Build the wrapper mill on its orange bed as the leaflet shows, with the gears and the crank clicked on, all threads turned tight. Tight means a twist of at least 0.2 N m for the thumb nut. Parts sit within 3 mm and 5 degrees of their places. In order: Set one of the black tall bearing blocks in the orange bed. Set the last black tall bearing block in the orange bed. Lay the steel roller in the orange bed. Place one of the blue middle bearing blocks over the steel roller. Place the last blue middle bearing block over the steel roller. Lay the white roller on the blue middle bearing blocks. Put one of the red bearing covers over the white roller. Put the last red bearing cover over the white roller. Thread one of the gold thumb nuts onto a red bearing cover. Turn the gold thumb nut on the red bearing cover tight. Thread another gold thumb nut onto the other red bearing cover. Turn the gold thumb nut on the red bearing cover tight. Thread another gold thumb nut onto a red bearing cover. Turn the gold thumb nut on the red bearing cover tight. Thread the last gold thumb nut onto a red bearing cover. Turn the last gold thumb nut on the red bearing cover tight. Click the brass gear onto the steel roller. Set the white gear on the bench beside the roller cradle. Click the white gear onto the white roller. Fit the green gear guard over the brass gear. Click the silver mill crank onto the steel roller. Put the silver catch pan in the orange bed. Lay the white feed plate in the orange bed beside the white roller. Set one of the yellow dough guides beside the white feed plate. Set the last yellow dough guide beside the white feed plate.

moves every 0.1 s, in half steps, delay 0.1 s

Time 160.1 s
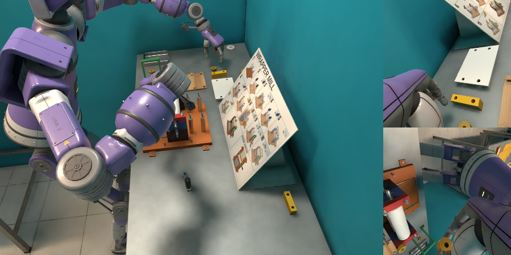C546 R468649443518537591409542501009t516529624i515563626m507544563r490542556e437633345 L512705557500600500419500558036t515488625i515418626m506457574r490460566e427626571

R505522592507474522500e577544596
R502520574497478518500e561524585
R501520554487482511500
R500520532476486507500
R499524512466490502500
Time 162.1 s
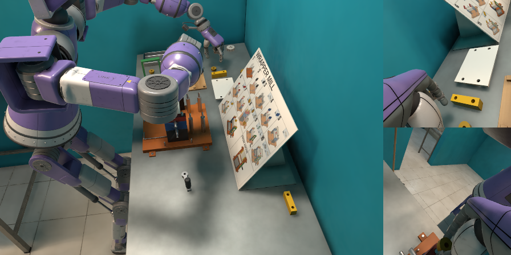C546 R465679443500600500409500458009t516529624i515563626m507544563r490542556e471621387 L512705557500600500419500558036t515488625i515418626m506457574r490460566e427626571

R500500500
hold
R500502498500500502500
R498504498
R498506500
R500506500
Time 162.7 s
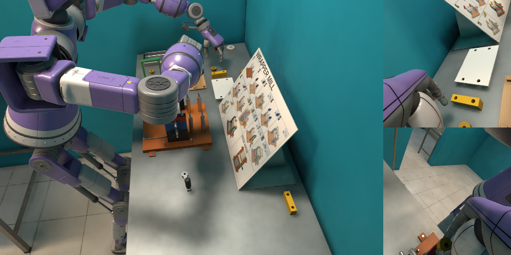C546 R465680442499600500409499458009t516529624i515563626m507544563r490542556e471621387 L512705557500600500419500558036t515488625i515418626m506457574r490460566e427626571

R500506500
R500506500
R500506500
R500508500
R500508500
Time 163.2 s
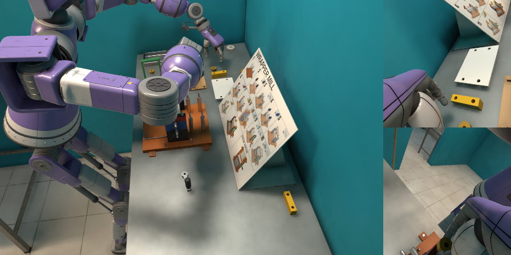C546 R465681442499600500409499458009t516529624i515563626m507544563r490542556e470622387 L512705557500600500419500558036t515488625i515418626m506457574r490460566e427626571

R500510500
R500510500
R500510500
hold
R500500500
hold
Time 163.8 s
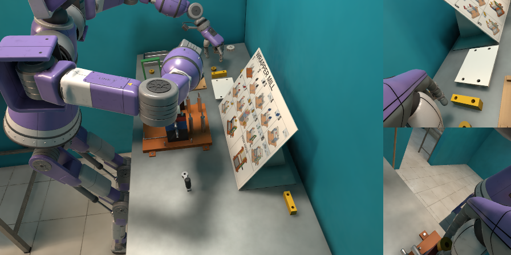C546 R464683443499600500409499458009t516529624i515563626m507544563r490542556e470624387 L512705557500600500419500558036t515488625i515418626m506457574r490460566e427626571

hold
hold
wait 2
R502502500500540502500
R502502500500578502500
R502502498500598500500e472506428
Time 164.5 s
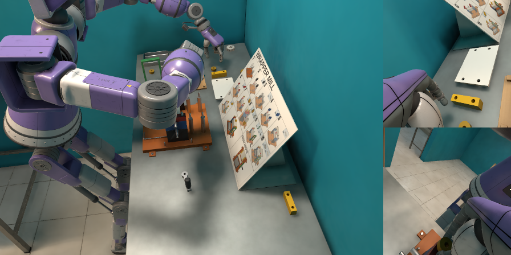C546 R464683443498600500402498482009t515529624i515563626m507544563r490542556e469625382 L512705557500600500419500558036t515488625i515418626m506457574r490460566e427626571

R502502500500598500500
R502502500500598500500
R502502500500600500500e454498419
R502502498500598500500
R502502498500598500500
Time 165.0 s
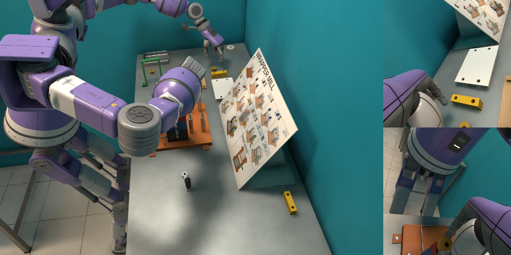C546 R464683443499600501423499564009t515530624i515563626m507544563r490542556e458625363 L512705557500600500419500558036t515488625i515418626m506457574r490460566e427626571

R502502498500598500500e446490431
R502502498502590500500
R502500498502560500500
R502500498502524500500
hold
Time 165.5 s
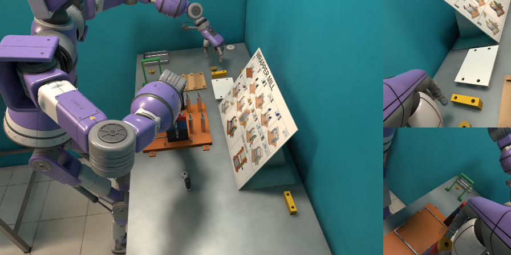C546 R464683443500600502474498596009t515530624i515564626m507544563r490542556e449623351 L512705557500600500419500558036t515488625i515418626m506457574r490460566e427626571

hold
R502502498500496500500t500512497i502486496m500501500r500501500
R502502498500492500500t500504499i501495499
R502502498500488500500t500499500i500501500m500499500r500499500
R502502498500480500500t500499500i500501500m500499500r500499500
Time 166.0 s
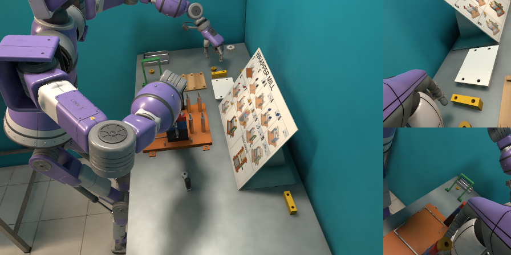C546 R464683443499600502471498596010t516529624i515565626m507545563r490543556e449623352 L512705557500600500419500558036t515488625i515418626m506457574r490460566e427626571

R502502500500462500500t500498500i500501500
R500502500500442498500t500497500i500501500e534502538
R500502500500422498500t500494500i500505499m500500502r500500502
R500500500500410500500t499489500i500511499m500500506r500499505
R500502502500404500500t500485500i501517499m500500508r500499505e554504575
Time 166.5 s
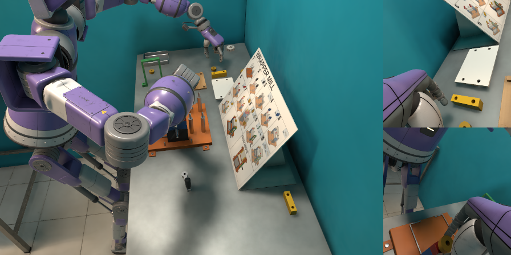C546 R465684442499600502424498565020t515523624i515572625m507544566r490542558e458625362 L512705557500600500419500558036t515488625i515418626m506457574r490460566e427626571

R500502502500402500500t500487500i500513500r500499506
R500500500500402498500m500500505r500499505
R500500500500402498500i500501500e538494580
R500502500500404498500r500500502
R500502500498410500500
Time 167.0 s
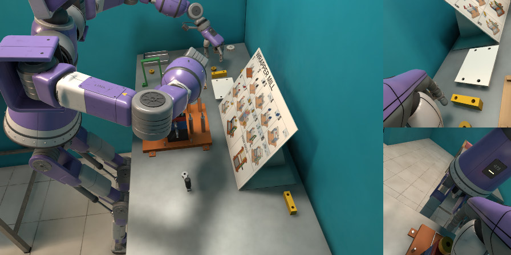C546 R465684442499600501400499491039t515510624i515585625m507543573r490540565e467625378 L512705557500600500419500558036t515488625i515418626m506457574r490460566e427626571

R500502500498442500500r500500501
hold
R500500500
hold
hold
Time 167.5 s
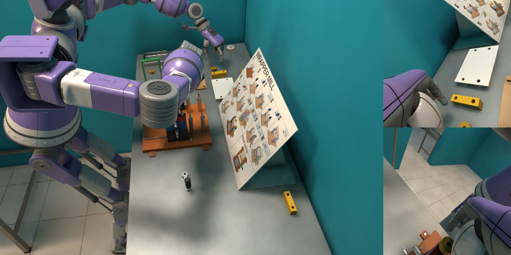C546 R465684442499600500409499458039t515509624i515584625m507543574r490540566e470625387 L512705557500600500419500558036t515488625i515418626m506457574r490460566e427626571

hold
R512498507500500498500
R521496513
R524496529500498498500
R522498539e510494543
R526500535e510492541
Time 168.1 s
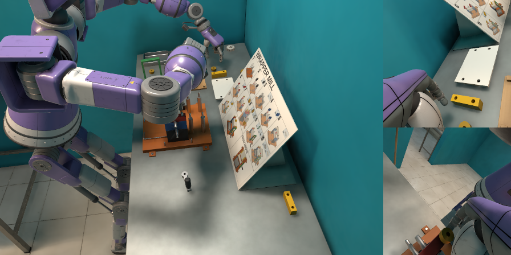C546 R469683447500600500410500457040t515509624i515586625m507543574r490540566e471624391 L512705557500600500419500558036t515488625i515418626m506457574r490460566e427626571

R533500522e506484530
R538502502i501494500e505478516
R539500482e502478498
R524502463i504492501e497490478
R507502452
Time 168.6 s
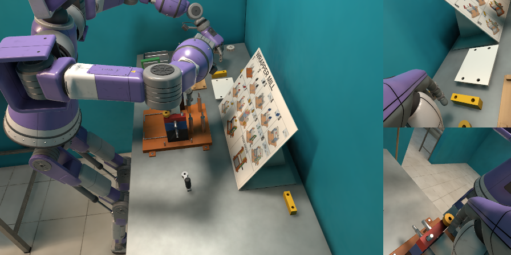C546 R476683449500600500409500458038t515509624i513581625m507543574r490540566e473620398 L512705557500600500419500558036t515488625i515418626m506457574r490460566e427626571

R482504461i502502501
R467502478i501504500
R462500500i499504500
R465500516i499504500
R478500531i498504500
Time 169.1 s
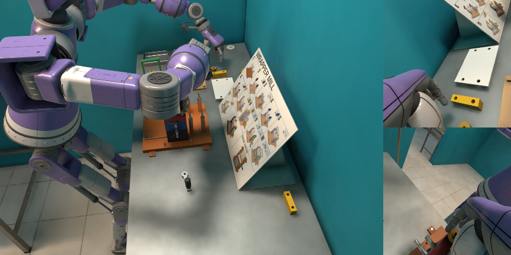C546 R471684443500600500410500457038t515510624i517583626m507543574r490540566e471620390 L512705557500600500419500558036t515488625i515418626m506457574r490460566e427626571

R496500542i497501500
R518500535e508496536
R533500522
R538500500i500497500
R537500482i502493500
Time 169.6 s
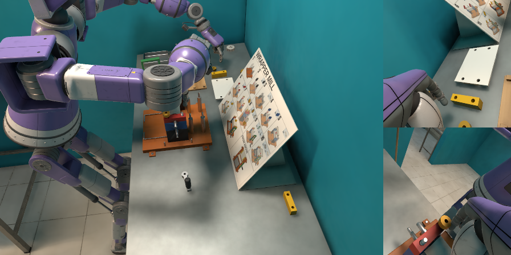C546 R473684451499600500409500458042t515509624i512590625m507543574r490540566e473621397 L512705557500600500419500558036t515488625i515418626m506457574r490460566e427626571

R524500465i503493500
R509502452
R484502459i503503500
R465502474i502505500
R460502498i501505500
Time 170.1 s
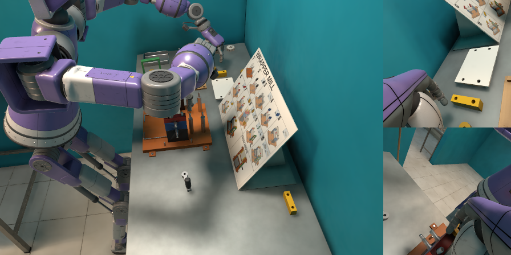C546 R474684442500600500409500458037t515510624i517580625m507543574r490540566e472621390 L512705556500600500419500558036t515488625i515418626m506457574r490460566e427626571

R465500516i499506500e500496502
R478500533i498506500e505496524
R496500540
R516502533i499499500
R533500522i499497501
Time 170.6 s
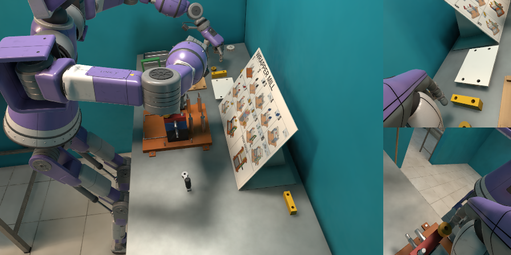C546 R470684449500600500410500457041t515510624i515588625m507543574r490540566e472620394 L512705557500600500419500558036t515488625i515418626m506457574r490460566e427626571

R538500502i500495501
R537500482i501492501
R524500463i503491501
R509502448i504495500
R484504457i503501500
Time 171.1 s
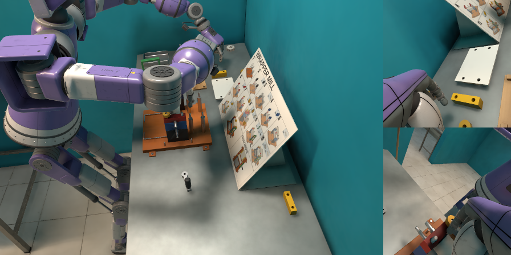C546 R477684446500600500409500458036t515509624i515578625m507543574r490540566e472621394 L512705557500600500419500558036t515488625i515418626m506457574r490460566e427626571

R467502474i502504500e494494468
R462500498i500504500e499494488
R465498516i499505500
R478500533i498506500
R496500540
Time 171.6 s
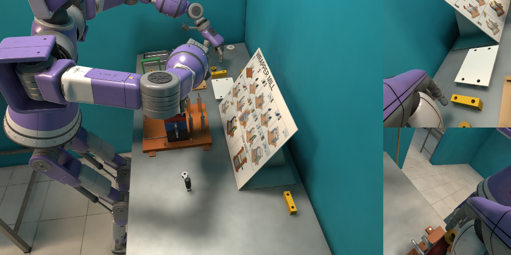C546 R469684444500600500410500457039t515510624i517585626m507543574r490540566e472620391 L512705557500600500419500558036t515488625i515418626m506457574r490460566e427626571

R518500535i498499500
R533500524
R538500502i500495500
R535500482i501492500
R524502463i503492501e497492478
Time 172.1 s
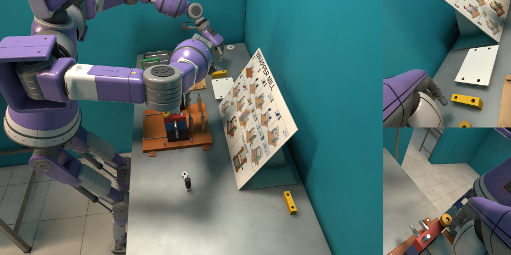C546 R475684451499600501409500458041t515509624i512588625m507543574r490540566e473621398 L512705557500600500419500558036t515488625i515418626m506457574r490460566e427626571

R509504450e494490464
R484502459i503503500
R465500474i502505500
R460500498i501505500
R463500516
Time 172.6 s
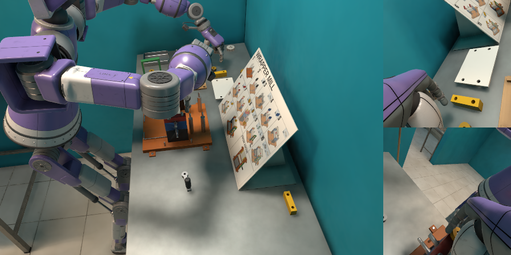C546 R472684442500600500410500457037t515510624i517580625m507543574r490540566e471620390 L512705556500600500419500558036t515488625i515418626m506457574r490460566e427626571

R465500520i499506500
R467500512i498503500
R474500495i499500500
R485500481i499499500
R493500484i499498500
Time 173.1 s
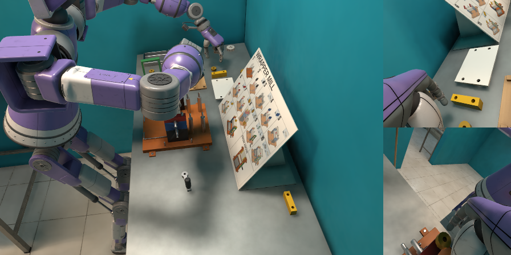C546 R465684444500600500410500457040t515510624i516586626m507543574r490540566e471621390 L512705557500600500419500558036t515488625i515418626m506457574r490460566e427626571

hold
hold
hold
R514500505
R525500511500502500500e505494518
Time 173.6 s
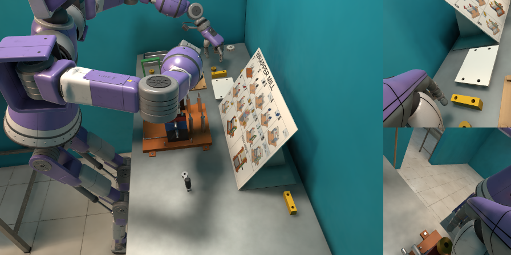C546 R464684443500600500410500457039t515509624i515584626m507543574r490540566e471621388 L512705557500600500419500558036t515488625i515418626m506457574r490460566e427626571

R527500527e508494532
R524500539
R526500535
R535500522
R540500502i501495500
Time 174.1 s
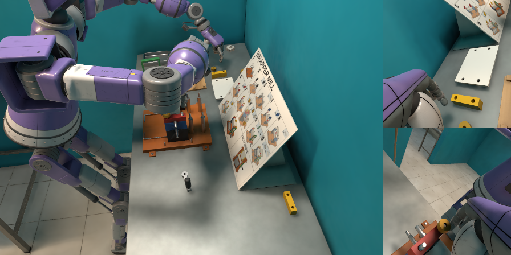C546 R471684450499600500409499458042t515509624i514589625m507543574r490540566e472621396 L512705557500600500419500558036t515488625i515418626m506457574r490460566e427626571

R539500482i502492500
R524500463
R507502452i504497500
R482502461i503502501e494492466
R467502476
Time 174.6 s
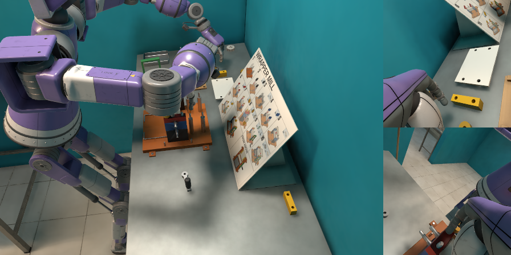C546 R477684444500600500409500459037t515510624i516580625m507543574r490540566e472621394 L512705557500600500419500558036t515488625i515418626m506457574r490460566e427626571

R464500500i499503500
R467500516i498503500
R480500533i498504500
R496500542i497501500
R516500537
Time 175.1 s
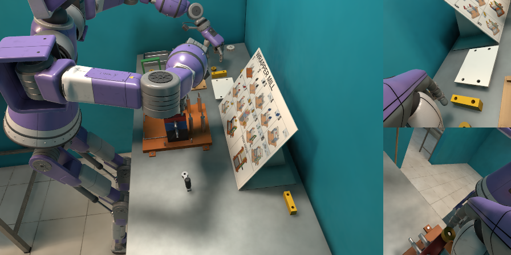C546 R469684446500600500409500458041t515510624i516588626m507543574r490540566e472621392 L512705556500600500419500558036t515488625i515418626m506457574r490460566e427626571

R533498524i499495500
R538500502500500500500i500494500
R537500482
R524502465i503493500e499490480
R507502452
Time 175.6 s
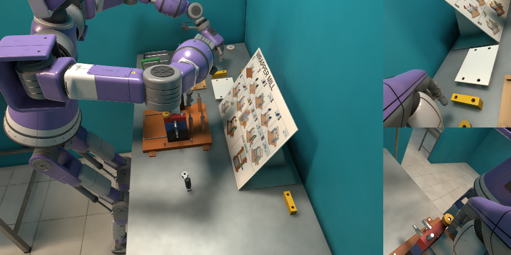C546 R477684448500600500409500459037t515509624i513580625m507543574r490540566e473621396 L512705557500600500419500558036t515488625i515418626m506457574r490460566e427626571

R482502461
R467498478i501504500
R464500500i501504500
R463500514i500507500
R463500520i498507500
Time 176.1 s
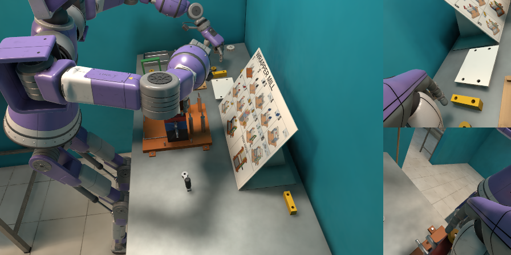C546 R471684443500600500409500458037t515510624i518581625m507543574r490540566e471620390 L512705557500600500419500558036t515488625i515418626m506457574r490460566e427626571

R465500514i498504500
R476500495i499500500
R485500481
R493500484i500498500
hold
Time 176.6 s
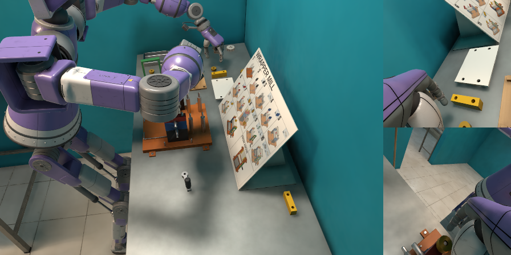C546 R465684443500600500409500458040t515509624i515585625m507543574r490540566e471621389 L512705557500600500419500558036t515488625i515418626m506457574r490460566e427626571

hold
hold
R502500500500470500500t500503500i500497500e505490520
R502500500500446500500t500508500i500491500e510478537
R500498500500458500500t500511500i500487500
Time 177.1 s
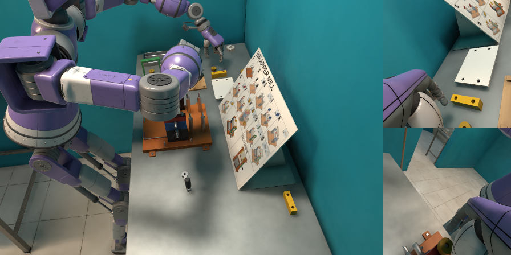C546 R465684442500600500416500446037t515511624i515583625m507543574r490540566e471621389 L512705557500600500419500558036t515488625i515418626m506457574r490460566e427626571

Rt500511500i500489500
R500500498500496500500i500496500
Rt500502500i500498500m499500501
Rt500498500i499500500
R500500502t500505499i500493499m500500499r500500499
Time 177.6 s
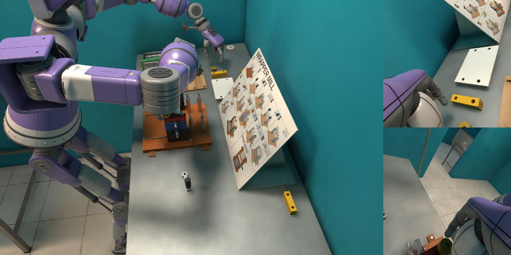C546 R465684442500600500424500435020t515522624i515571625m506543574r490540566e472618392 L512705557500600500419500558036t515488625i515418626m506457574r490460566e427626571

Rt500504500i500496500m500501500r500500501
Rt500504500i500496500m500500501r500500501
Rt500503501i500497501m500500501
Rt500503500i500496500
Rt500504500i500495500r500500499
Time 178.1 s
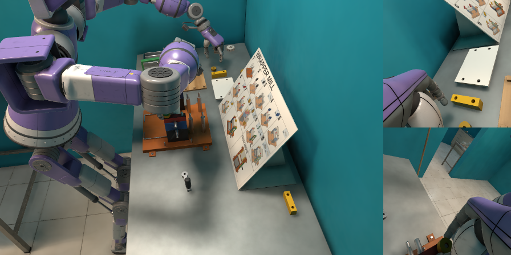C546 R465684442500600500424500435012t515527625i515566626m506543574r490540567e472618393 L512705557500600500419500558036t515488625i515418626m506457574r490460566e427626571

Rt500505500i500499500
Rt501511497i502488497m500500499
Rt502526490i504473489m500500497r500500497
Rt504538481i507461479
Rt504538481i508461479m500500497r500500497
Rt504539481i508461478m500500497r500500497
Rm500500497r500500497
Rm500500497r500500497
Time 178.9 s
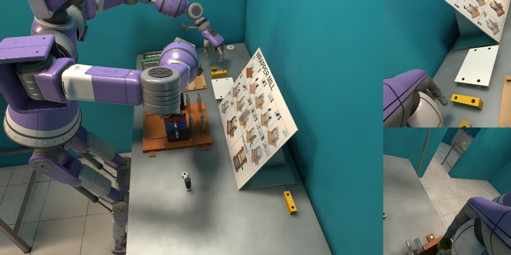C546 R465684443500600500424500435007t516531624i515563625m506544570r490540562e472619393 L512705557500600500419500558036t515488625i515418626m506457574r490460566e427626571

Rm500500497r500501497
R500498500500504500500
R500498500500516500500m500500497r500501498
R500500498500530500500
R500500500500538500500m500500497r500501498e495498478
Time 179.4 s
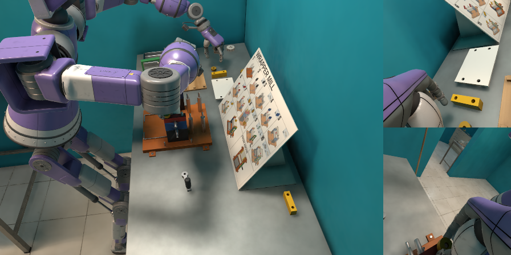C546 R465684443500600500421500439007t515531624i516563625m507544566r490541558e472619392 L512705557500600500419500558036t515488625i515418626m506457574r490460566e427626571

R500498500500540500500
R500498500500540500500
R500498500500540500500t508539481m500501499r500501500
R498498502500540500500
R500498502500538500500t510539481
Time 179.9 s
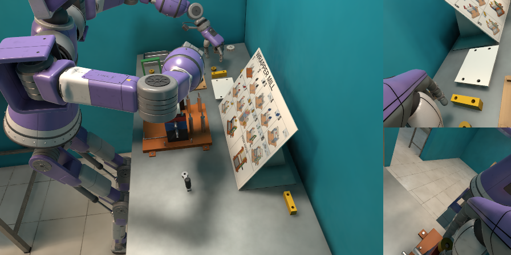C546 R465684442500600500405500470007t511531624i516563625m507544563r490542556e470619386 L512705557500600500419500558036t515488625i515418626m506457574r490460566e427626571

R500498502500540500500e490496471
R500498502500540500500t511538481
R500498502500540500500
R500498502502538500500
R500498500502538498500
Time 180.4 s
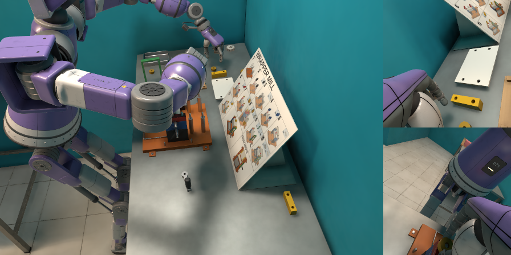C546 R465684442500600500400500509008t513531624i516563625m507545562r490543556e467620377 L512705557500600500419500558036t515488625i515418626m506457574r490460566e427626571

R500498500500540498500
R502498502500540500500e486494469
R502498502500538500500t511539480i507462479
R502498500500528500500
R502498500500520500500
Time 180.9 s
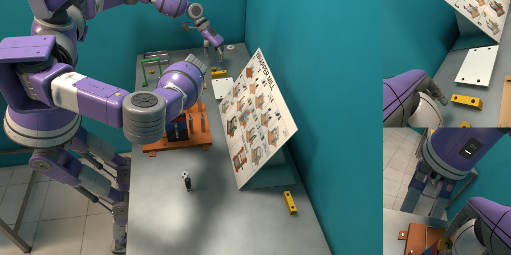C546 R464684442500600500408500539008t513531624i516563625m507545562r490543556e464620370 L512705557500600500419500558036t515488625i515418626m506457574r490460566e427626571

R502498500500516500500
R502498500500514500500
R502498500500512500500
R502498502500512498500
R502498500500514498500
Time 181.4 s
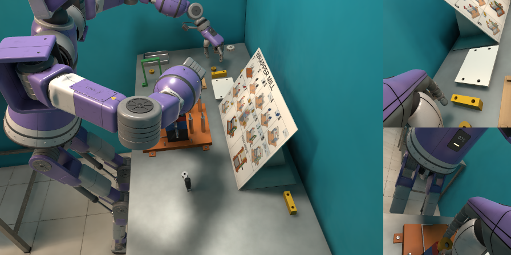C546 R464684442499600500415500552007t513531624i516563625m507545562r490543556e462620367 L512705557500600500419500558036t515488625i515418626m506457574r490460566e427626571

R502498500500514500500
R502498500500514500500t512539480
R502498500500514498500
R500500500500496500500
hold
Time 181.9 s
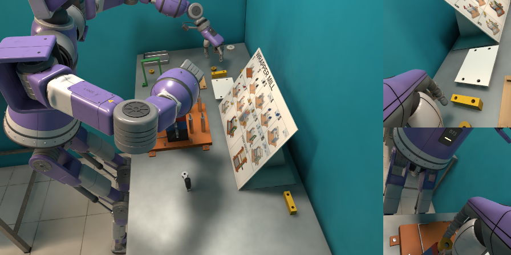C546 R464684442500600500422500562007t513531624i516563625m507545562r490543556e460620365 L512705557500600500419500558036t515488625i515418626m506457574r490460566e427626571

hold
hold
hold
R500500500500514500500t512539480
R500500500500530500500
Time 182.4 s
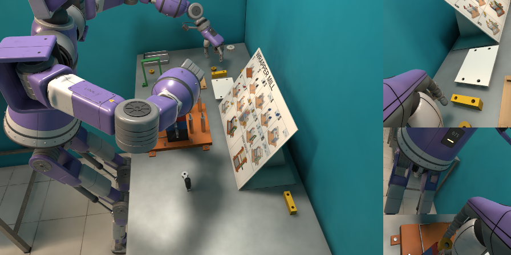C546 R464684442499600500421500561008t514531624i516563625m507545562r490543556e460620364 L512705557500600500419500558036t515488625i515418626m506457574r490460566e427626571

R500500500500536500500
R500500500500534500500
R500500500500524500500
Rt514539480i508462480
hold
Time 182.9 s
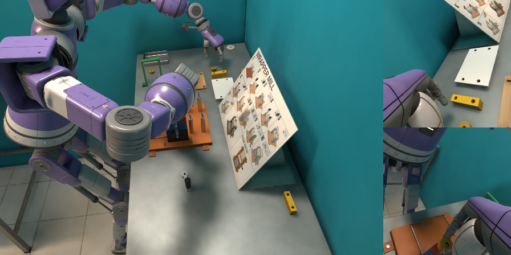C546 R464684442499600500436500577008t513531624i516563625m507545562r490543556e457620360 L512705557500600500419500558036t515488625i515418626m506457574r490460566e427626571

hold
R502500500500516500500e493490490
R502500500500528500500
R500500498500522500500
hold
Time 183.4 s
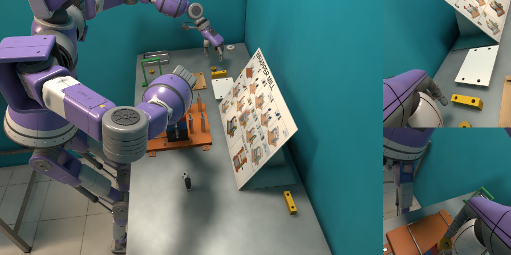C546 R464684443499600500445500584008t514531624i515563625m507545562r490543556e455619358 L512705557500600500419500558036t515488625i515418626m506457574r490460566e427626571

hold
R500500500500512500500
R500500500500522500500
R500500498500526500500t514540479i508463481
R500500498500524500500
